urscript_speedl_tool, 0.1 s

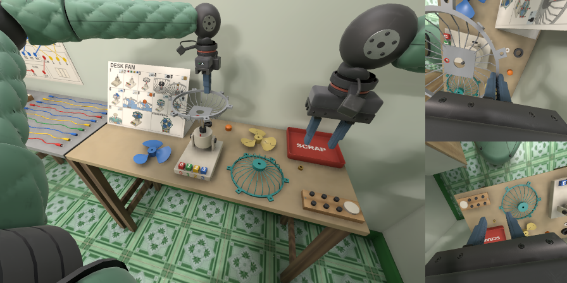R 251 263 309, 0 100 0, -96 0 28, 42. L -20 272 616, 0 100 0, 27 0 96, 4. Camera 510, 0 65 76, 100 0 0

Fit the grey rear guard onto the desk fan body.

speedl(in_tool([0.007, 0.010, -0.007, 0.05, -0.04, 0.00]), a=5) # right
rq_move(158) # right
speedl(in_tool([-0.022, 0.010, 0.132, 0.01, 0.04, 0.08]), a=5) # left
rq_move(254) # left
